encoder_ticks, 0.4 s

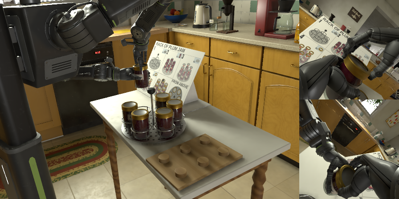R joints 122 31 -136 120 65 -23 50, 462 -52 220, 3 -3 -100, 59 81 0, 60, tips 12 3 104, 18 76 105, 3 77 105, -11 73 102, -23 72 92. L joints 29 33 -65 109 -20 -18 144, 469 -68 175, 7 -98 -17, -100 -7 -1, 54, tips 12 -4 104, 18 -69 105, 3 -71 105, -11 -73 102, -24 -76 91. Torso joints 730. Base. Camera -354 -848 532, 68 62 -39, 65 -75 -7
3437,2402,495,3419,2793,1785,2614,60,12,3,104,18,76,105,3,77,105,-11,73,102,-23,72,92,2377,2421,1307,3290,1820,1843,3689,54,12,-4,104,18,-69,105,3,-71,105,-11,-73,102,-24,-76,91,730,0,0,2048

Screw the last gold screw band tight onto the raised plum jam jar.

3318,2366,660,3469,2634,1319,3169,46,13,24,103,17,64,105,4,70,105,-11,70,102,-23,72,92,2221,2296,1395,3339,1630,1593,3695,39,16,-48,95,18,-44,100,3,-56,102,-11,-65,101,-24,-76,91,730,0,0,2048
